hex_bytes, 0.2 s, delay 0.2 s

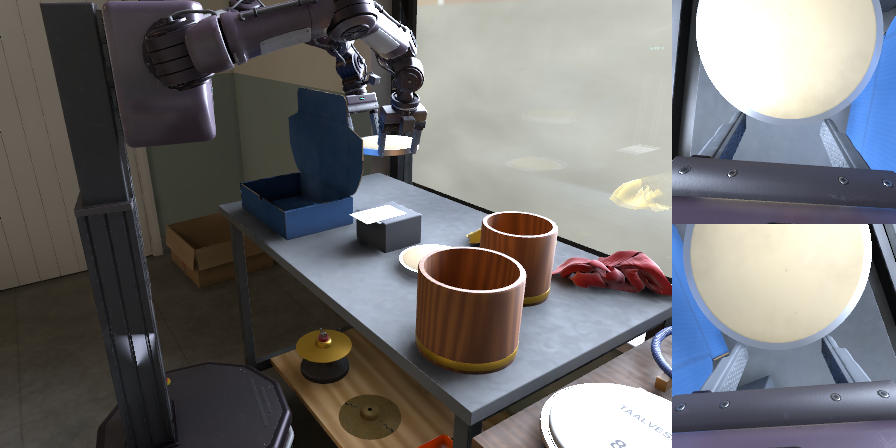R 152 323 1326, -8 94 32, 97 0 24, 80. L 75 322 1495, 18 94 -28, -82 -1 -57, 80. Base. Camera 507, -1 37 93, 100 3 0

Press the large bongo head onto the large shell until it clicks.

80080080080080080046580080080080080080045680B7967F3
